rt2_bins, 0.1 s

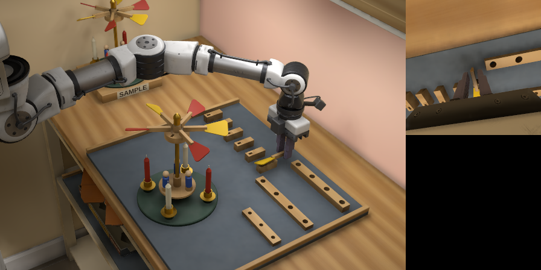R 877 -194 48, 0 0 -100, 3 -100 0, 20. Base. Camera 69 -1061 973, 43 67 -60, 85 -52 2

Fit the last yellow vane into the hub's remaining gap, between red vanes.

0 128 128 128 128 128 128 255 128 128 128
